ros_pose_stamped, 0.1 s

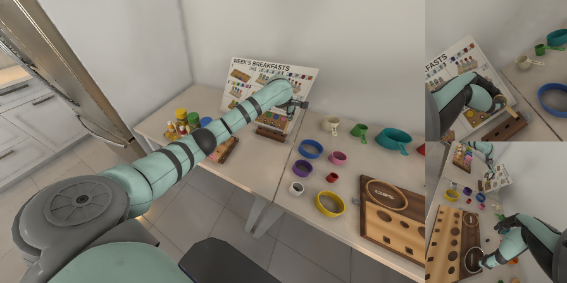R 506 -504 1091, 0 0 -100, 68 74 0, 64, tips 12 1 105, 18 78 105, 4 78 105. L 701 58 943, 7 -26 -96, -100 1 -7, 1, tips 13 -32 105, 18 -46 106, 3 -45 106. Base. Head 33 40. Camera 146 44 1339, 53 42 -74, 54 -84 -9
right_pose: {position: {x: 0.5056, y: -0.5035, z: 1.0907}, orientation: {x: 0.362, y: 0.932, z: 0.001, w: 0.001}}
right_gripper: {position: 0.0640}
right_thumb: {thumb_x: 0.0123, thumb_y: 0.0011, thumb_z: 0.1048}
right_index: {index_x: 0.0183, index_y: 0.0777, index_z: 0.1055}
right_middle: {middle_x: 0.0038, middle_y: 0.0778, middle_z: 0.1052}
left_pose: {position: {x: 0.7011, y: 0.0575, z: 0.9433}, orientation: {x: 0.694, y: -0.707, z: 0.118, w: 0.069}}
left_gripper: {position: 0.0010}
left_thumb: {thumb_x: 0.0131, thumb_y: -0.0320, thumb_z: 0.1046}
left_index: {index_x: 0.0178, index_y: -0.0456, index_z: 0.1056}
left_middle: {middle_x: 0.0030, middle_y: -0.0454, middle_z: 0.1056}
base: {forward: 0.0000, left: 0.0000, turn_left: 0.000}
head: {pan: 0.578, tilt: 0.702}

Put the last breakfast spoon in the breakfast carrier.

right_pose: {position: {x: 0.5055, y: -0.5036, z: 1.0908}, orientation: {x: 0.362, y: 0.932, z: 0.001, w: 0.001}}
right_gripper: {position: 0.0641}
right_thumb: {thumb_x: 0.0118, thumb_y: 0.0013, thumb_z: 0.1048}
right_index: {index_x: 0.0184, index_y: 0.0779, index_z: 0.1054}
left_pose: {position: {x: 0.6942, y: 0.0640, z: 0.9515}, orientation: {x: 0.694, y: -0.707, z: 0.118, w: 0.069}}
left_gripper: {position: 0.0000}
left_thumb: {thumb_x: 0.0132, thumb_y: -0.0381, thumb_z: 0.1025}
left_index: {index_x: 0.0175, index_y: -0.0420, index_z: 0.1043}
left_middle: {middle_x: 0.0032, middle_y: -0.0436, middle_z: 0.1047}
